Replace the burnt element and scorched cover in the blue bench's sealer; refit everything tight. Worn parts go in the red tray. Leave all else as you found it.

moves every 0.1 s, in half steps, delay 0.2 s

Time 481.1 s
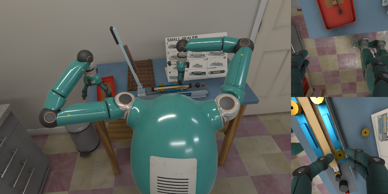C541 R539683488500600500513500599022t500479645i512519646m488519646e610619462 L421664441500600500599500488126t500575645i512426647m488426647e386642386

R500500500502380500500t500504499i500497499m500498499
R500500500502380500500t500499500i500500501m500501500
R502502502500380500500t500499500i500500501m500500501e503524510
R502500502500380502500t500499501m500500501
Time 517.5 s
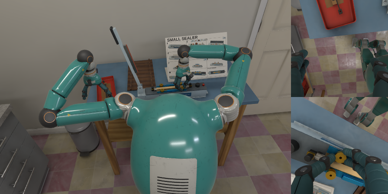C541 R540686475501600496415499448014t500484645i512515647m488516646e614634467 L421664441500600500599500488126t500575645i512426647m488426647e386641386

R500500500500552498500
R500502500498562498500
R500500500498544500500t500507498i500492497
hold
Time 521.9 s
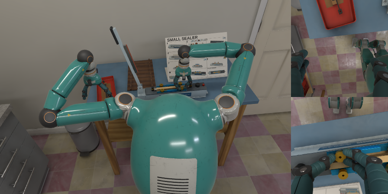C541 R540685474500600499401500516014t500483645i512513645m488515646e614626463 L421664441500600500599500488126t500575645i512426647m488426647e386641386

R498502502500620498500
R498502502500622500500e495472486
R498502502500620500500
R498500502498618500500
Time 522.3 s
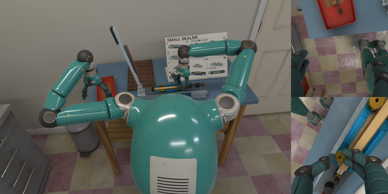C541 R540685475501600500451501587014t500483645i512513645m488515646e613621461 L421664441500600500599500488126t500575645i512426647m488426647e386641386

R498500502498620500500e493474486
R498500502498620500500
R500500502498618498500
R500500502498610498500t500509497i500499500m500494498e489470485
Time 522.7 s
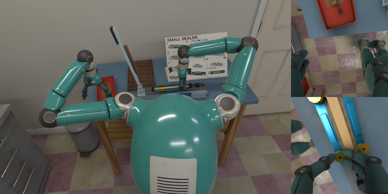C541 R540685475500600500526500597014t500483645i512513645m488515646e612615458 L421664441500600500599500488126t500575645i512426647m488426647e386641386

R500500502500570500500t500507497m500496498
R500500500500526500500
Ri500499500
Rt500507498m500494499
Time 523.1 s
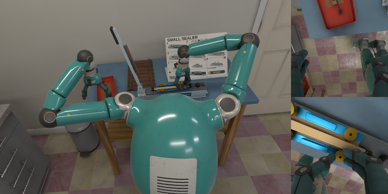C541 R540685475500600500590500544014t500484645i512514646m488516646e610609455 L421664441500600500599500488126t500575645i512426647m488426647e386641386

R500500500t500505499m500496499
R500492500t500502500i500499500m500498500
R502486498500492500500t500499500i500501500m500501500
R502490498502450500500t500497500i500502500m500502500
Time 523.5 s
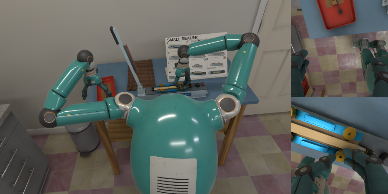C541 R540685475500600500590500543014t500484645i512514646m488516647e610609455 L421664441500600500599500488126t500575645i512426647m488426647e386641386

R500496498502406500500i500504500m500503500
R500500500500386500500t500497500i500504500m500503500e511524513
R502500502502382502500t500498500
R502500500502380502500i500502501
